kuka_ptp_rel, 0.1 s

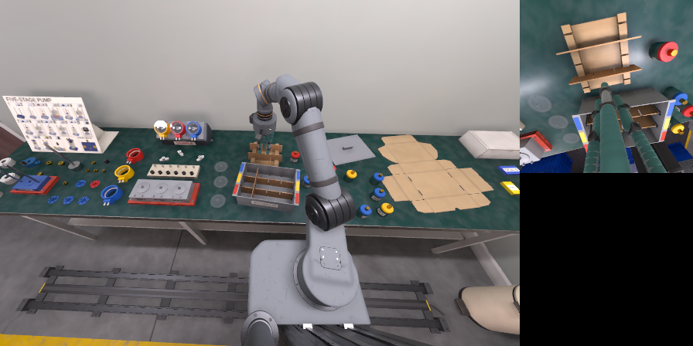R joints 8 -31 43 77 -19 71 -23, 618 148 121, -1 0 -100, 44 -90 0, 30. Torso joints 741. Base. Head 0 54. Camera 13 169 765, 58 0 -81, 0 -100 0

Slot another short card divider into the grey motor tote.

PTP_REL {A1 0.15, A2 0.38, A3 1.05, A4 -0.60, A5 0.47, A6 -0.92, A7 -0.01}
